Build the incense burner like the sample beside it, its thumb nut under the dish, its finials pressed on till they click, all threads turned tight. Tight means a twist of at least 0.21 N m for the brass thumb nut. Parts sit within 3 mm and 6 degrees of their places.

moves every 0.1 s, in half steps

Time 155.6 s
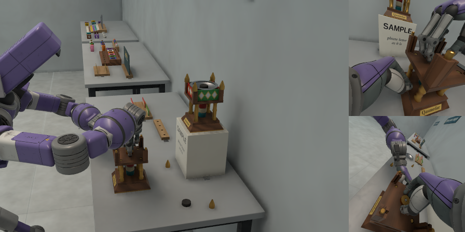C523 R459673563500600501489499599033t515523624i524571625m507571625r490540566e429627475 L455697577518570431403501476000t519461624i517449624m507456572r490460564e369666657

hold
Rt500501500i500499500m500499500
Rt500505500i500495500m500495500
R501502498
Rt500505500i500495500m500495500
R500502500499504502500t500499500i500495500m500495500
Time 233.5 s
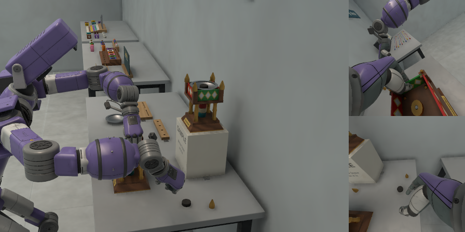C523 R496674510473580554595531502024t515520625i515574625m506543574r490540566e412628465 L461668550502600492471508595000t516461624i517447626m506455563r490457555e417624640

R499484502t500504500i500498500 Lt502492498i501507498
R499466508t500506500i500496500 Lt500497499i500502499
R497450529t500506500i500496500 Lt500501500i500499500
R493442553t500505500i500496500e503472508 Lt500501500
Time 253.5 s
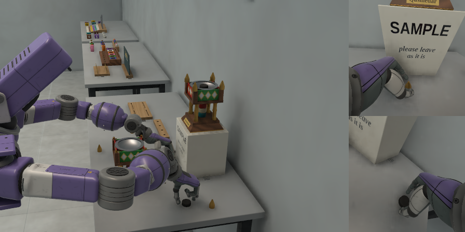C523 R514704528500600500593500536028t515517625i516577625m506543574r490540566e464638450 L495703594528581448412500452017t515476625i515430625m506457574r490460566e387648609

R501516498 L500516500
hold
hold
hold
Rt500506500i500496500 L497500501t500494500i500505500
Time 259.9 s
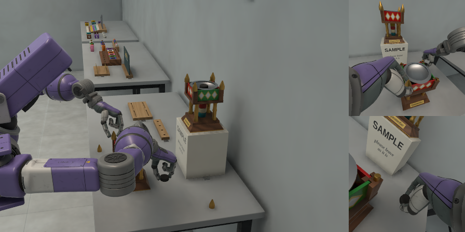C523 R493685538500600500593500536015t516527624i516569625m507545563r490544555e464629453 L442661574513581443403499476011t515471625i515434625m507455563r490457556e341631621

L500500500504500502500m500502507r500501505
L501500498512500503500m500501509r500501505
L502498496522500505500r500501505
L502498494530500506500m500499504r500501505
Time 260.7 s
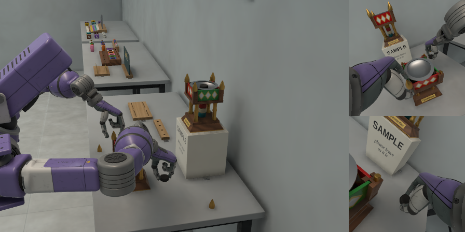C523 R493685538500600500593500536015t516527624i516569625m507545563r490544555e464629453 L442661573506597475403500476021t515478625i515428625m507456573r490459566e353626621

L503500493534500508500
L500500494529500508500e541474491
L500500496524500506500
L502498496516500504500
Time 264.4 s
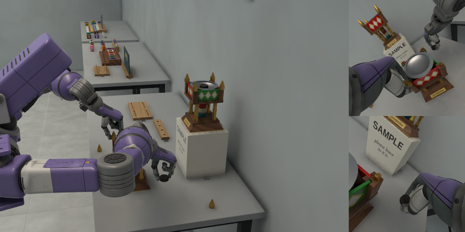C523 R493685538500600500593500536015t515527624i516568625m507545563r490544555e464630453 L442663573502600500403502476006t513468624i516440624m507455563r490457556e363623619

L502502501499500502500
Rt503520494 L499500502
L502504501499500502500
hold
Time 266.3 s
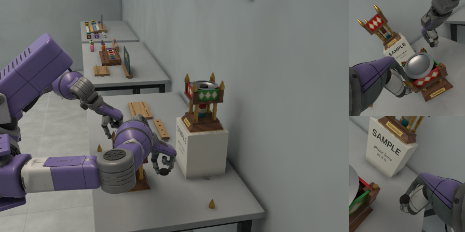C523 R492676538500600500593500536015t515527624i516568625m507545563r490544555e464627453 L442662573501600500403500476008t513470624i517438625m507455563r490457556e363622619

R476416516e496454516 Lt500501500i500498500e500500500
R467416523e493452523 L500494500t500501500i500498500
R456422533e491454533 L500482500t500503500i500497500
R447434538 L496470505502498501500t501506500i499494500m500501505r500502504
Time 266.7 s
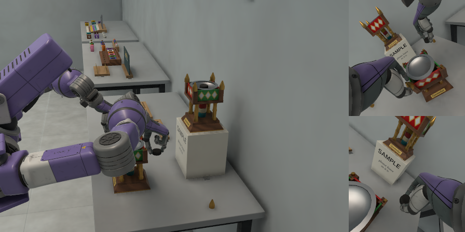C523 R484659544500600500593500536015t515527624i516568625m507545563r490544555e462617458 L442659573501600500403500476012t513472624i516435625m507455563r490457556e363622619

R436444545 L485470526502488501500t502505500i499496500m500502507r500503506
R429458550 L474484552499476502500m500502507r500502508e458494508
R425476555 L463512571500470500500i499499500m499500506
R423494554 L460540581500466500500r500500504
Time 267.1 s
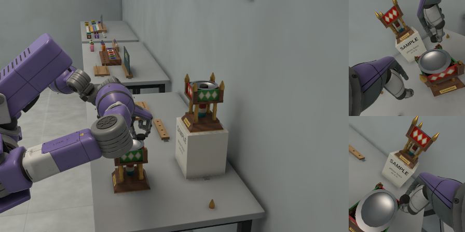C523 R468651556500600500593500536015t515527624i516568625m507545563r490544555e459611470 L436658585500600500409500459017t515476624i515431625m506457572r490460564e355621620

R432516547e485494552 L460556581500464500500
R445532538 L458564580500464500500m500500501
R467536523 L458566580502464501500m500500501
R487530510 L461566577502466501500
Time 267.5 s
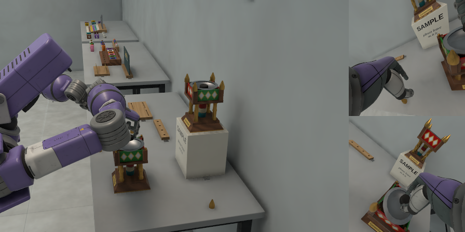C523 R458657563500600500593500536015t515527624i516568625m507545563r490544555e457611480 L427672603500600500423500436018t515476624i515430625m506457574r490460566e342628621

R497518501 L462566575502466501500
L462568575500466500500
L464562570500470500500
L467558562502474501500
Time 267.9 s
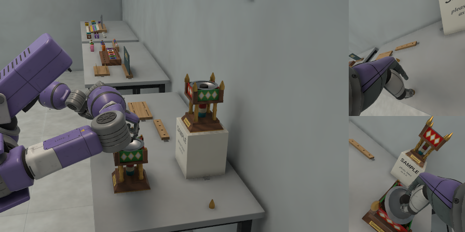C523 R458659563500600500593500536015t515527624i516568625m507545563r490544555e457612480 L419686619500600500441500419018t515476624i515430625m506457574r490460566e332633620

L475544548502478501500
L485528531500486500500
L494514515
L498504504
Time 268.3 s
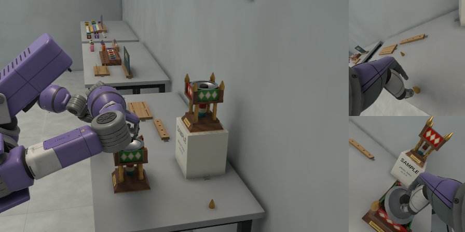C523 R458659563500600500593500536015t515527624i516568625m507545563r490544555e457612480 L416691624500600500448500414018t515476624i515430625m506457574r490460566e330635620

hold
hold
R501508503
R501518503
R502524501
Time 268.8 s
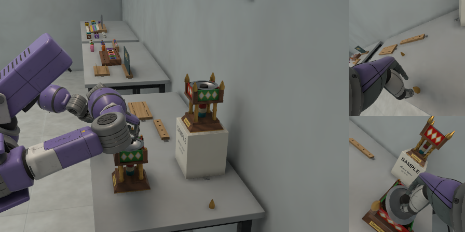C523 R458661563500600500593500536015t515527624i516568625m507545563r490544555e457613481 L416691624499600500448500415018t515476624i515430625m506457574r490460566e330635620

R502522501
R500520500
R499516502
R500510500
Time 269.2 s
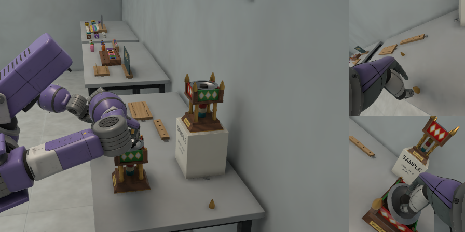C523 R459665563500600500593500536015t515527624i516568625m507545563r490544555e458616481 L416691624499600500448500415018t515476624i515430625m506457574r490460566e330635620

hold
R500500500
hold
Rt501515496i502485496 L500502500
Rt500505499i500495499 L499514497
Rt500499500i500501500 L497528497
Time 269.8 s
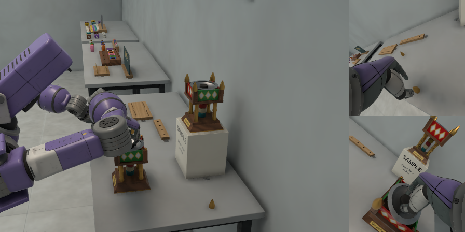C523 R458665563500600500593500536016t515526625i516569625m507545563r490544555e458616481 L416693624499600500448500415018t515476624i515430625m506457574r490460566e330635620

Rt500499500i500501500 L497540497
Rt500499500i500502500 L499544497
Rt500498500i500502500 L501540498
R500498500t500493500i500505500m500499502r500499502 L500530500
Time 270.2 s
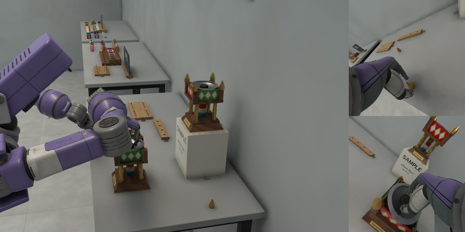C523 R458665563500600500593500536019t515524625i515572625m507545563r490544555e458616481 L416701624499600500448500415018t515476624i515430625m506457574r490460566e331637620

Rm500499505r500498505 L500516500
R500498500t500496500i500502500m500500506r500497506
Rm500500506r500498507
Rm500500505r500499505
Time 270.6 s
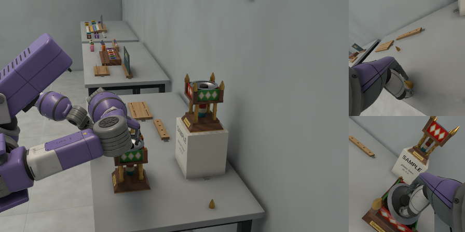C523 R458665563500600500593500536026t515518625i515575625m507545568r490541561e458616481 L416703624499600500448500415018t515476624i515430625m506457574r490460566e331637620

R500498500t500505500i500498500m500499505r500500504 Lt500497500i500502500
R503484499t500506500i500496500 Lt500495500i500504500
R506468496i500496500e495476496 Lt500495500i500504500
R523450488t500501500i500499500 Lt500496500i500504500
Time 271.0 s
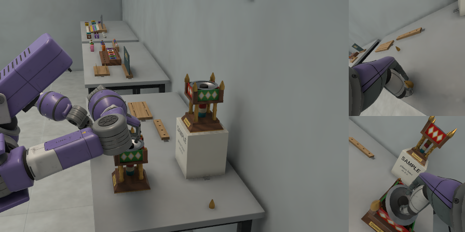C523 R459662563500600500593500536020t515523625i515572625m507544574r490540566e457614480 L416703624499600500448500415013t515473624i515433625m506457574r490460566e331637620

R543444479t500507499i500494499m500500499r500500499 L500502500500498500500t500496500i500504500
R568458468t500501500i500498500m499500500r500499500 L500502500t500496500i500505500
R586484460t500505499i500495499r500500499 L500500500t500496500i500505500
R590508457t500497500i500501500m500500501r500500501 Lt501497499i501504499
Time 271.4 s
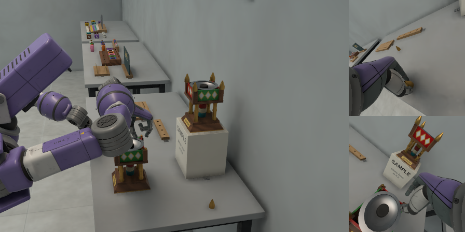C523 R473653556500600500593500536014t515527624i515568625m506543574r490540566e459612472 L416703624500600500449500414007t515469625i515436626m506457574r490460566e331637620

R590522457e514518452 L500498500t501489496i502511496m500500498r500499498
R590532457 L506486502t502482493i503517493m500500497r500500497e501490503
R587536458 L513468505t502481493i503518493m500500497r500500497
R585542458 L527446503500502500500m500500497r500500497
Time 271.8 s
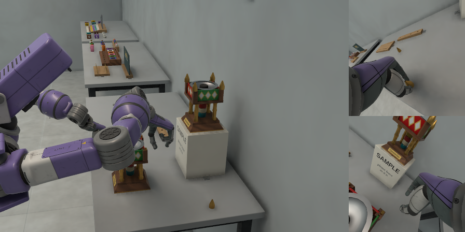C523 R492659547500600500593500536017t515524624i516569625m506543574r490540566e462617462 L417700624500600500449500414005t515467624i516438625m506457571r490460563e332636620

R584546459 L536430496500506500500m500500497r500500497
R582548461 L546422483500508500500m500500497r500500497
R582552461 L552418470500508500500m500500497r500499497
R582554461 L555424458500510500500e556472506
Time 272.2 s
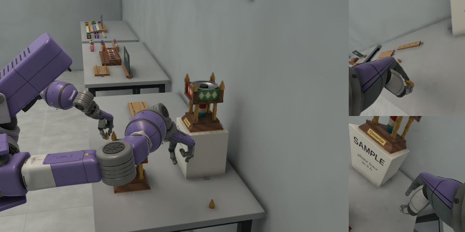C523 R510670538499600500593501536017t515524624i516569625m506543574r490540566e464625457 L427684621500600500444500417005t515467624i516438625m506456567r490459559e340632621

R576554463 L554432449500512500500m500500497r500499498
R574556464e503528499 L555438441500514500500
R576558465e501528507 L558442435500514500500m500499497r500499498
R570558467e501532513 L557446431500514500500
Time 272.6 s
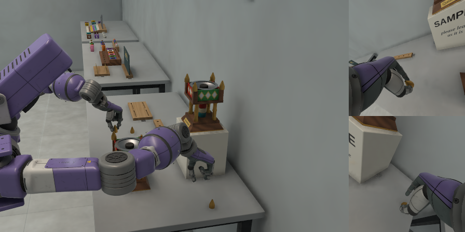C523 R525680530499600500593501536017t515524624i516569625m506543574r490540566e464631456 L437671610500600500437500422005t515467624i516438625m506456565r490458557e354626621

R559556473e499532517 L556452428500514500500
R538544481 L554458427500516500500
R521530491 L554460423500516500500
R508514497 L554462423498516499500e571470471
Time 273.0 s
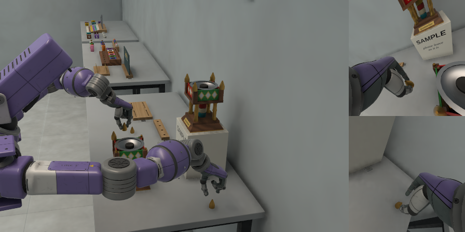C523 R537692525499600500593500536017t515524624i516569625m506543574r490540566e464637460 L451660592499600501428500431005t515467624i516438625m506455563r490458556e371620617

L555466421498516499500
L555470417500516500500
L554476414501516498500
L553480416501516498500e565480454
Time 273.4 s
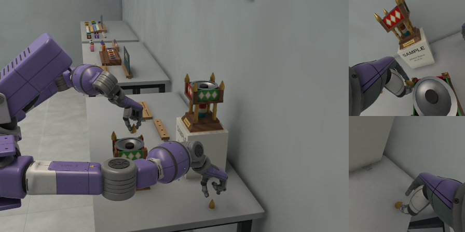C523 R537693524500600500593500536017t515524624i516569625m506543574r490540566e464637460 L463653573500600501420500440005t515467624i516438625m506455563r490458556e386615608

L554486414500516500500e565482449
R500500500 L549498419498516499500e560494451
L543510429498514499500e548500457
L528520453500508500500
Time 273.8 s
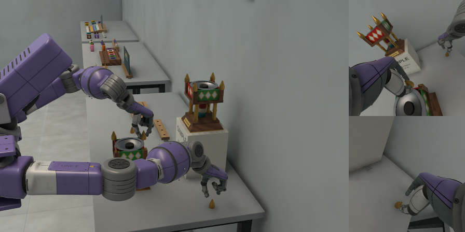C523 R537693525500600500593500536017t515524624i516569625m506543574r490540566e464637460 L473653556499600500414499450005t515467624i516438625m506455563r490458556e399613597

L515522476501504498500
L504514491
hold
hold
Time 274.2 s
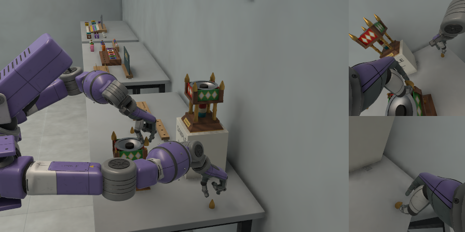C523 R537692525500600500593500536017t515524624i516569625m506543574r490540566e464637460 L475656552500600501413500451005t515467624i516438625m506455563r490458556e402614595

hold
L499502502
L497508503501500498500
L497510503
L497510501501500498500
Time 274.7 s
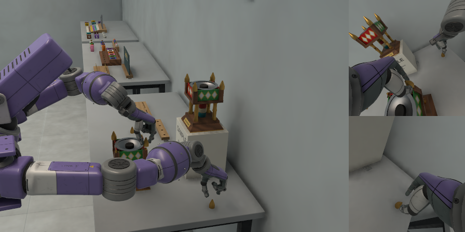C523 R537693525500600500593500536017t515524624i516569625m506543574r490540566e464637460 L475657553501600501413501451005t515467624i516438625m506455563r490458556e401615596

L497510501
L497508501
L500508500
L500510500
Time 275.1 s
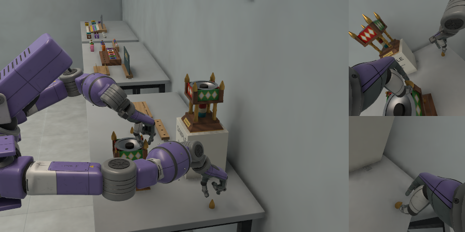C523 R537692525500600500593500536017t515524624i516569625m506543574r490540566e464637460 L474659553501600501413502451005t515467624i516438625m506455563r490458556e401616597

L500510500
L500510500
hold
hold
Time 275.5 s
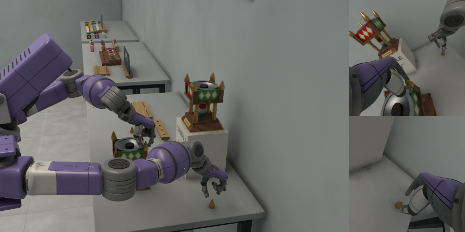C523 R537693525500600500593500536017t515524624i516569625m506543574r490540566e464637460 L474661553501600501413502451005t516467624i516438625m506455563r490458556e401617597

hold
L500502500t504473489i504526489r500499500
Lt504468485i505531484
Lt504467484i506532484
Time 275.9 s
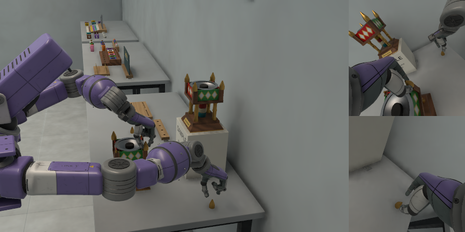C523 R537692525500600500593500536017t515524624i516569625m506543574r490540566e464637460 L474661553502600501413502451004t516466624i516439625m506456563r490457556e401617597

hold
L500504500
L500506500m500499500
L500510500
L500514500500500500500
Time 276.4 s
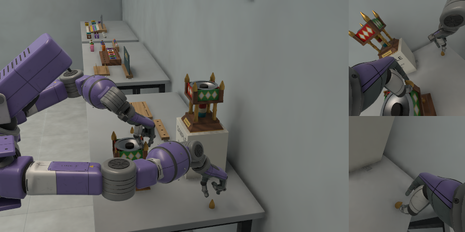C523 R537692525500600500593500536017t515524624i516569625m506543574r490540566e464637460 L474661553502600501413502451004t516466623i516438625m506455563r490457556e401617597

L500518500
L501524503
L501528503
L501532503
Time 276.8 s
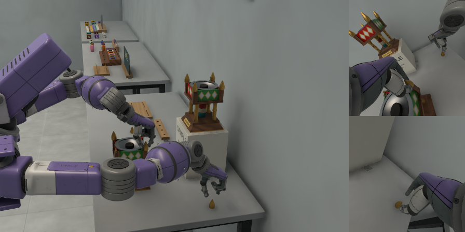C523 R537692524500600500593500536017t515524624i516569625m506543574r490540566e464637460 L474661553503600501413503451004t516466623i516438625m506455563r490457556e401618597

L501536503
L501540503
L504502502499500502500
hold
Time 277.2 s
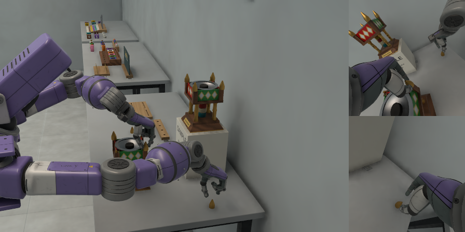C523 R537693525500600500593500536017t515524624i516569625m506543574r490540566e464638460 L475661553503600501413503451005t516466623i516439625m506455563r490457556e401618597

L502506501
hold
hold
hold
L499500502501500503500
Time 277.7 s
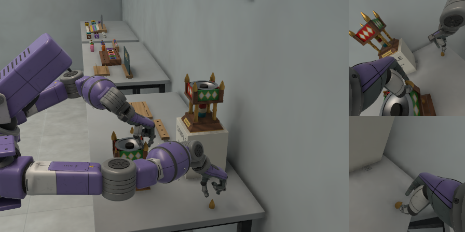C523 R537692525500600500593500536017t515524624i516569625m506543574r490540566e464637460 L474661553503600501413503451004t516466623i516439625m506455563r490457556e401618597

L499498502
L500496500
L500494500
Lt503470487i506529487
Lt503467484i506531484
hold
Lt504466484i507533483
L500500500
hold
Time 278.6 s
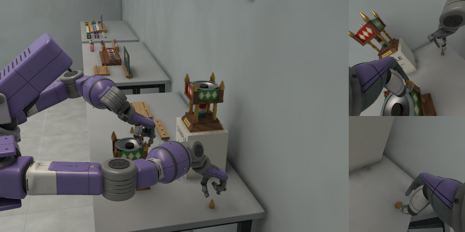C523 R537692525500600500593500536017t515524624i516569625m506543574r490540566e464637460 L474661553502600501413502451004t516466623i516439625m506455563r490457556e401618597

hold
hold
R500514500 L500498500t503471487i506529487
R500528500 L499496502t501487496i502513496
R500538500 Lt500501500i500500499
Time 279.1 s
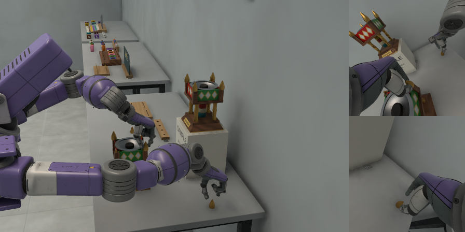C523 R537695525500600500593500536017t515524624i516569625m506543574r490540566e464639460 L474661553502600501413502451004t516466624i515439625m506455563r490457556e401618597

R500542500 Lt500501500i500499500
R500536500 L500498500t500501500i500498500
R498530499 L500498500t500502500i500498500
R500516500 Lt500505500i500496500
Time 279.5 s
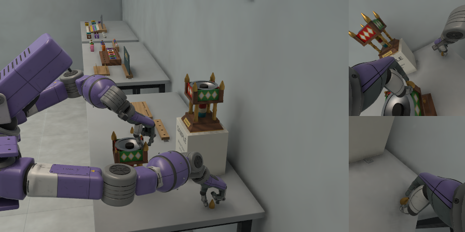C523 R537703525500600500593500536017t515524624i516569625m506543574r490540566e463643461 L474660553502600501413502451008t516468624i515437625m506455563r490457556e401618597

Lt500507500i500494500m500499503r500502504
L500500500i500496500m500502507r500503506
Lm500500506r500503507
Rt500503500 L500498500t499501500m500501504r500501506
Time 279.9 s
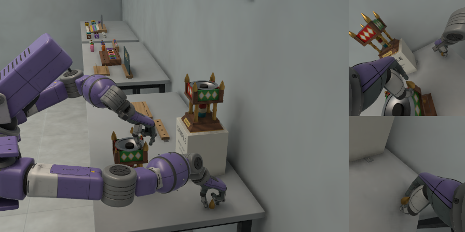C523 R537704525500600500593500536017t515524624i516569625m506543574r490540566e463643461 L474660553502600501413502451016t516475624i515431625m506456569r490460562e401618597

Rt500505500i500497500 L500484500m500500502
L499466508m500500502
Rt500504500 L491462537500498500500m500500502
Rt500504500i500497500 L484466569m500500502
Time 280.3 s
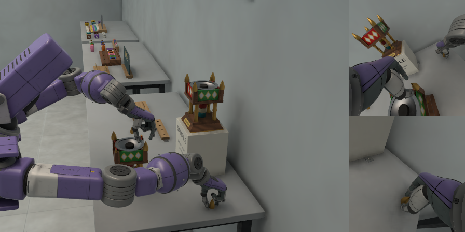C523 R537704524500600500593500536011t515529624i516567625m506543574r490540566e463643461 L474654557502600501413502451017t515475624i516431625m506456571r490460565e399616599

L479484591500498500500i499500500m500500502e444498546
Rt500504500i500497500 L476504603499496502500
Rt500504500i500497500 L478518604m500500502
Rt499500500i500501500 L478526604500496500500
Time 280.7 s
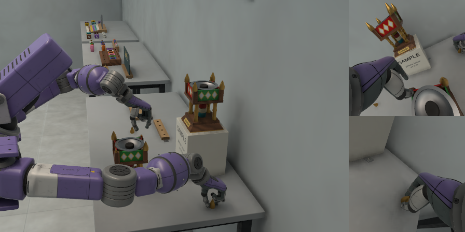C523 R537704524500600500593500536007t515532625i516565625m506543574r490540566e463643461 L469654578501600501414501449017t515475624i515431625m507456573r490460565e386618609

Rt500507497i500494498m500500499r500500498 L478530604e439526537
R497498501t502514495i502486496m500500497r500500497 L477532601500498500500e442518530
R487490501t502518493i502482494r500500497 L478534599500496500500
R471482501t502517494i503482494m500500497r500500497 L478536599500496500500
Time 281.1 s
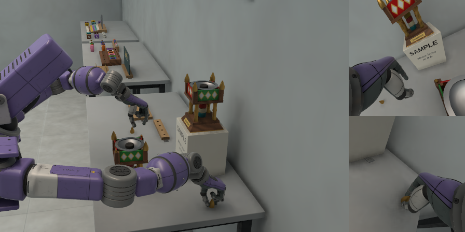C523 R536703525500600500593500536004t515534624i515564625m507544572r490540564e464643460 L464661600501600501415501447017t515475624i515431625m507456574r490460565e373623616

R449468502m500500497r500500497e502472455 L478536599500496500500
R429456505m500500497r500500497e503464451 L477538601
R417450506m500500497r500500497e500466452 L478540599500498500500
R413450507e498470458 L479542597500496500500
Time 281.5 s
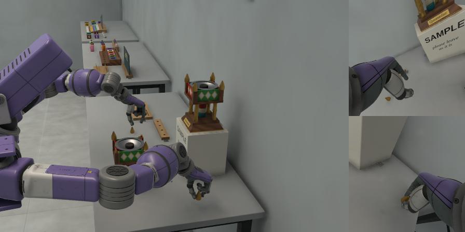C523 R522695526501600500593499536004t515534624i516563625m507544568r490540560e464637450 L460669622501600500416501445017t515475624i515431625m507456574r490460566e364628619

R410446508m500500497r500501497e497468466 L478542599500496500500
R409448510 L477542597
R408446511m500500497 L477544597500496500500
R411448510r500501499 L479544595
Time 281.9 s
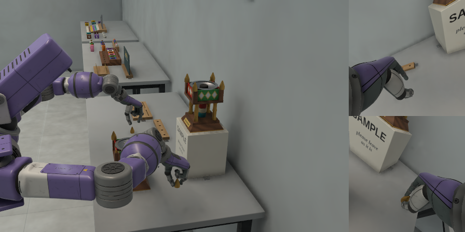C523 R502683528501600500593499536004t515534624i516563625m507544565r490541557e463631444 L455678644501600499418500443017t515475624i515431625m507456574r490460566e360632620

R410446512 L479544597502496501500
R409448514m500501499r500501499e498464510 L479542595e516512498
R411448517e499462519 L482542590500498500500e524512495
R408448518e498462525 L482540584500496500500
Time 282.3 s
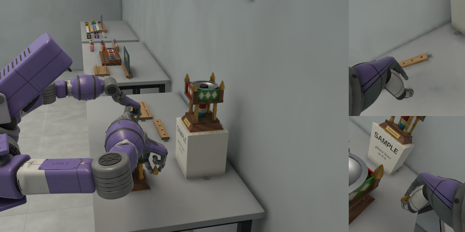C523 R482672531501600501593499536005t515534624i516563625m507545563r490542556e463624445 L450688665500600499419500441017t515475624i515431625m507456574r490460566e363636620

R409450520 L486530559
R410450523 L491518537
R409450527 L496508520
R411454530
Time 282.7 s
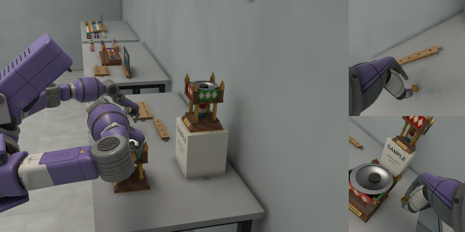C523 R463661536500600501593499536005t515534624i516563625m507545563r490542556e462616454 L448693674500600499420500441017t515475624i515431625m507456574r490460566e367639619

R421462538e487462566
R433472546e484464569
R461488542e488482555 L500500500
R484500532
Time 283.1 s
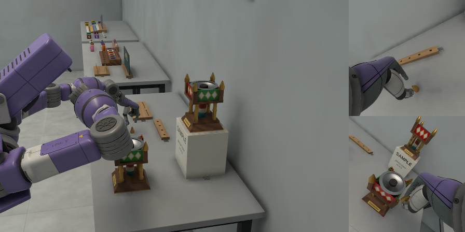C523 R449655544500600500593500536005t515534624i516563625m507545563r490542556e460610467 L448693675500600500420500440017t515475624i515431625m507456574r490460566e367638619

R497504518
hold
hold
L500500500
hold
